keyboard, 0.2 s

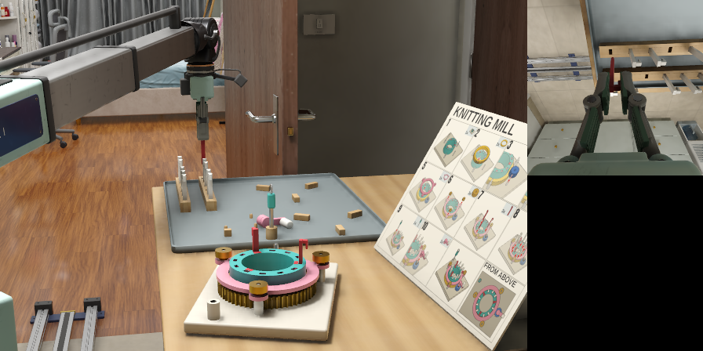R -145 342 1769, 1 100 0, 16 0 -99, 12. Base. Camera 479, 0 24 97, 100 1 0

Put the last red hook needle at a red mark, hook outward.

> d6 r24 s33 e2 x12
